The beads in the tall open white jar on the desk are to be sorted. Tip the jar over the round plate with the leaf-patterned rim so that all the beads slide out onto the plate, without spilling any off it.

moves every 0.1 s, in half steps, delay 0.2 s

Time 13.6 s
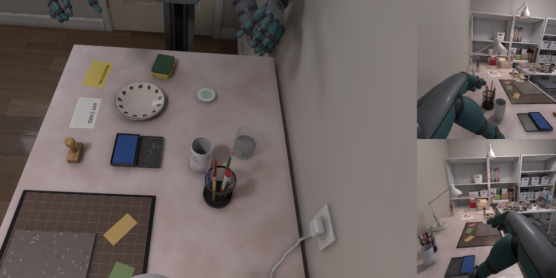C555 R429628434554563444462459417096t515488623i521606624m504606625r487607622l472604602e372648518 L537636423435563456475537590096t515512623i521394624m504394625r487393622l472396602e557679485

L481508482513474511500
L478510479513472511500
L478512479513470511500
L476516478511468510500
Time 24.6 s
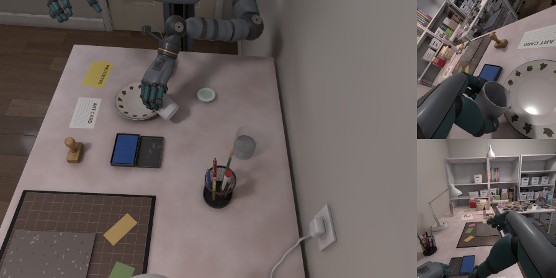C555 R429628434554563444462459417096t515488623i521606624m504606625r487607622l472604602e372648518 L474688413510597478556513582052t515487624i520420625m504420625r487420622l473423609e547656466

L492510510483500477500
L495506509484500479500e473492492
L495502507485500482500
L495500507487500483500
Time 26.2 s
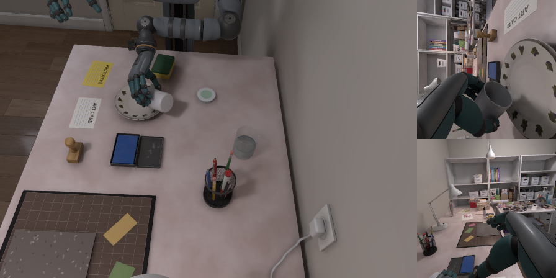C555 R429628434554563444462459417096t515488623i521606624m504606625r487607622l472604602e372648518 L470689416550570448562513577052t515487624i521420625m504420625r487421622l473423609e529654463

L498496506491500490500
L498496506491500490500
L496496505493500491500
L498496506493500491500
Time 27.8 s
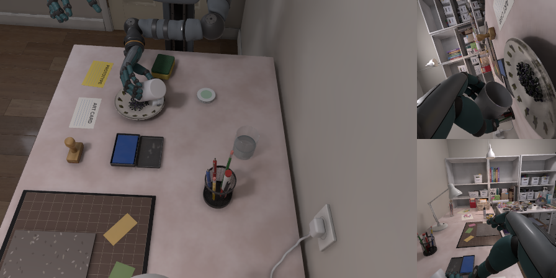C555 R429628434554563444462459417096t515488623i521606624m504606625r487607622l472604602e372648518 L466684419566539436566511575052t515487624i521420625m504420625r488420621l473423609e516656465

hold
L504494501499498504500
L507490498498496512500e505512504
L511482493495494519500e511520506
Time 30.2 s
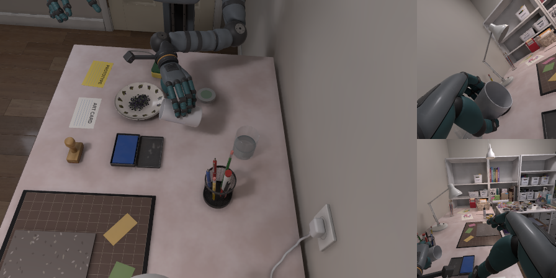C555 R429628434554563444462459417096t515488623i521606624m504606625r487607622l472604602e372648518 L492672388521572434471569566052t515487624i521420625m504420625r488420621l473423609e535664467

L532504471488486532500
L529504474490488534500
L528506476490488534500
L528508476490488533500
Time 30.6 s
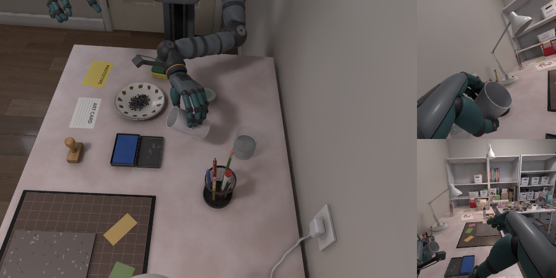C555 R429628434554563444462459417096t515488623i521606624m504606625r487607622l472604602e372648518 L498673380509571430447563557052t515487624i521420625m504420625r488420621l473423609e536666468

L525510477490488533500
L524510481488488534500
L521510482488488534500e492500499
L521512484490488534500
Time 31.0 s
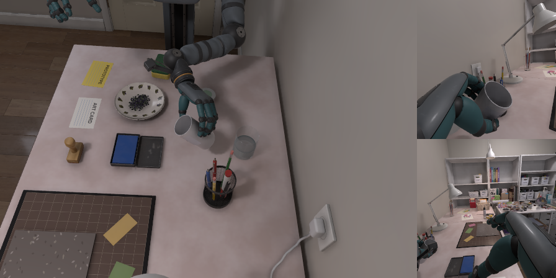C555 R429628434554563444462459417096t515488623i521606624m504606625r487607622l472604602e372648518 L504675374498566425427551546052t515487624i521420625m504420625r488420621l473423609e535667469

L518512485490488534500
L517516489490486534500
L514516492490486533500
L511518493490488533500
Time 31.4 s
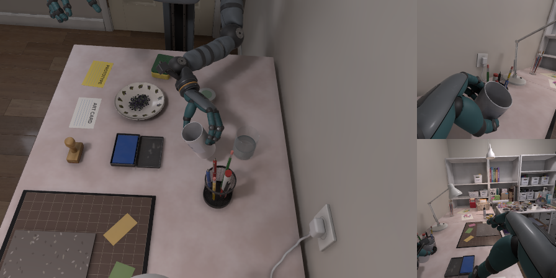C555 R429628434554563444462459417096t515488623i521606624m504606625r487607622l472604602e372648518 L507678370489557419412533535052t515487624i521420625m504420625r488420621l473423609e533668470

L513518494490488534500
L510518497490488533500
L507518498492490527500
L507526498493494519500
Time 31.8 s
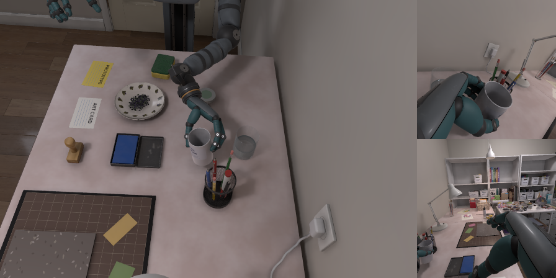C555 R429628434554563444462459417096t515488623i521606624m504606625r487607622l472604602e372648518 L509682368484547413404511524052t515487624i521420625m504420625r488420621l473423609e531670471

L506532500497496509500
L504528501499498504500
L501520503
L501510503
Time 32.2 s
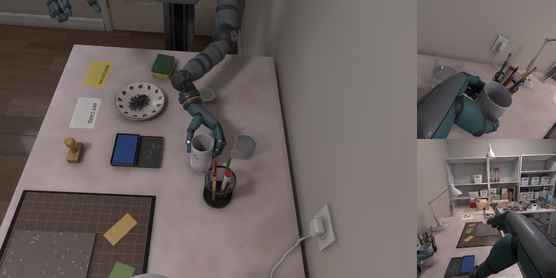C555 R429628434554563444462459417096t515488623i521606624m504606625r487607622l472604602e372648518 L510688367482542411402500520052t515487624i521420625m504420625r488420621l473423609e528672472

L503502503
hold
hold
Lt501489499i500506500m500503500r500501500
Lt499500500i500501500m500501500r500500501
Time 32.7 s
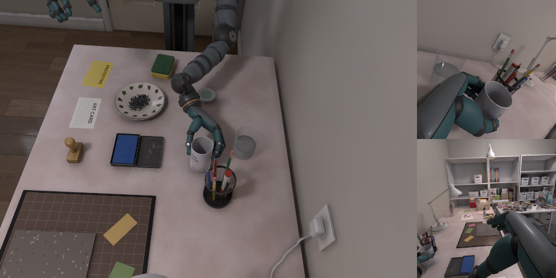C555 R429628434554563444462459417096t515488623i521606624m504606625r487607622l472604602e372648518 L510690367482541411402500520052t515487624i521420625m504420625r488420621l473423609e528672472

Lt500501500i500499500m500499500r500499500l500499500
Lt500501500i500498500m500498500r500498500l500498500
Lt500501500i500497500m500497500r500497499l500497500
Lt500502500i500497500m500497500r500497500l500496500
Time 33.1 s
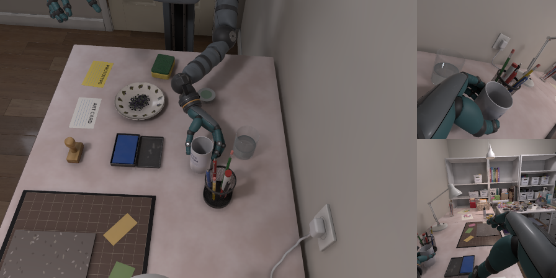C555 R429628434554563444462459417096t515488623i521606624m504606625r487607622l472604602e372648518 L510690367482541411402500520056t515489624i521419625m504419625r488420622l473423609e528672472

Lt500508500i500492500m500492500r500492500l500488499
Lr500492500l500488499
Li500495500l500491499
hold
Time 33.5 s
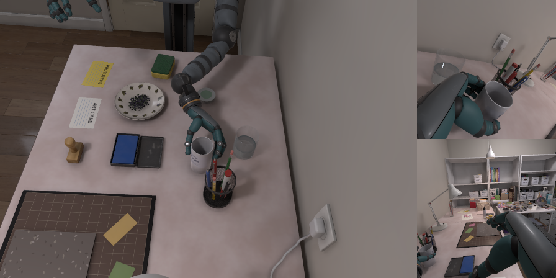C555 R429628434554563444462459417096t515488623i521606624m504606625r487607622l472604602e372648518 L510690367482541411402500520069t515495624i521411626m504411626r488412622l472411609e528672472

L502496507t500505500i500496500m500495500r500495500l500496498
L503490514t500510500i500490500m500490500r500491500l500492496
L506482525t500510500m500490500r500491500l500491496e521508506
L507474539i500494500r500493500e531512509
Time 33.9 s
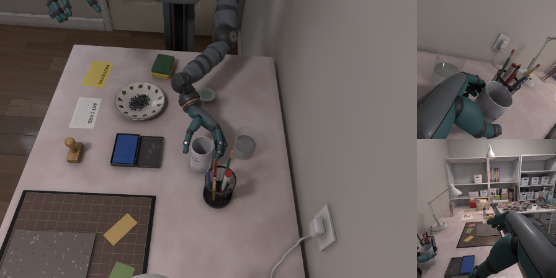C555 R429628434554563444462459417096t515488623i521606624m504606625r487607622l472604602e372648518 L510690368482541411402500520077t515499624i521407626m504407626r488407621l472407607e528672472

L506464549i500498500
L505450557
L503442561
L503436561
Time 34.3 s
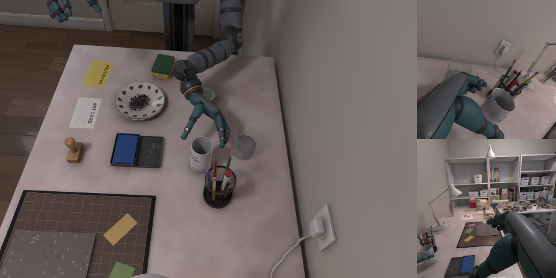C555 R429628434554563444462459417096t515488623i521606624m504606625r487607622l472604602e372648518 L511683376482541411402500520094t515508624i521399626m504399625r487399621l472399604e534676475

L502436552
L500444540e509492493
L500454530
L499466521
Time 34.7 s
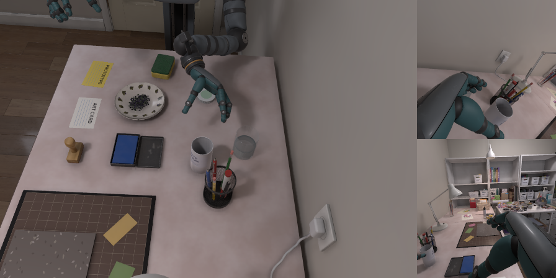C555 R429628434555563444462459417096t515488623i521606624m504606625r487607622l472604602e372648518 L511670388482542411402500520094t515508624i521399626m504399625r487398621l472399604e539678477

L500480513
hold
L501498503
hold
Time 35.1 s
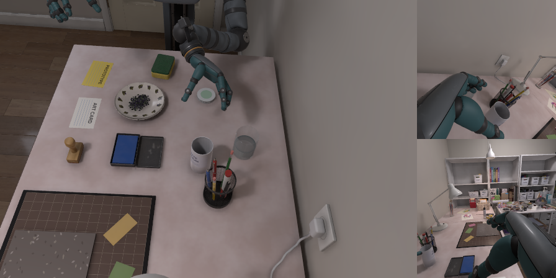C555 R429628434554563444462459417096t515488623i521606624m504606625r487607622l472604602e372648518 L511664392482542411402500520094t515508624i521399626m504399625r487398621l472399604e540677476

hold
hold
hold
hold
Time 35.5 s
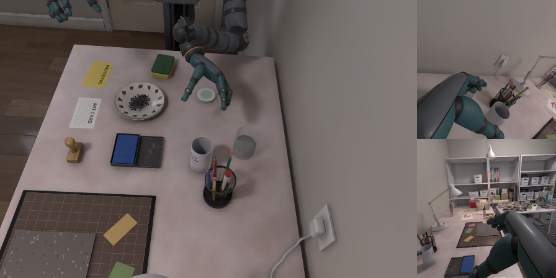C555 R429628434554563444462459417096t515488623i521606624m504606625r487607622l472604602e372648518 L510664392482541411402500520094t515508624i521399626m504399625r487398621l472399604e540677476

hold
hold
hold
hold
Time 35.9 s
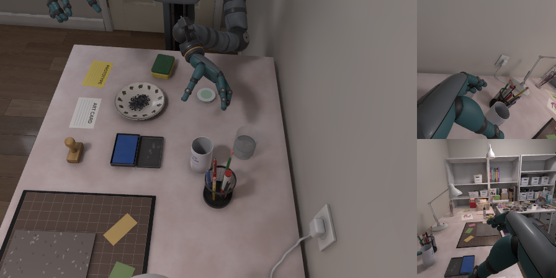C555 R429628434554563444462459417096t515488623i521606624m504606625r487607622l472604602e372648518 L510664392482541411402500520094t515508624i521399626m504399625r487398621l472399604e540677476

done
